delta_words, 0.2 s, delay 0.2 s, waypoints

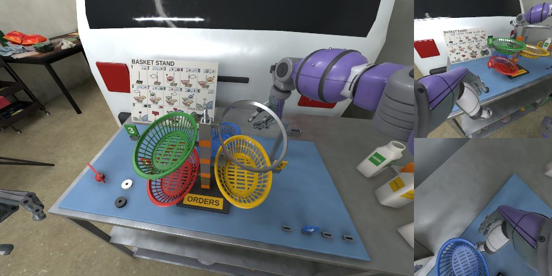R 189 385 496, -70 71 4, 71 71 -2, 21, tips 15 29 125, 24 65 126, 6 65 125, -10 40 66. L -348 326 92, 49 87 -12, -24 0 -97, 40, tips 15 -19 125, 24 -75 126, 6 -75 126, -10 -41 66. Base. Head -6 44. Camera 1276, 0 69 72, 100 0 0

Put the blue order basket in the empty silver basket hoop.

R left 16 down 18 away 3 tipnear 1 cw 2 open 1t500500499i500500500m500501500r500500500 L right 1 away 1 tipaway 0 open 1t500501500i500499500m501500500r500500499 B500500500 E499500
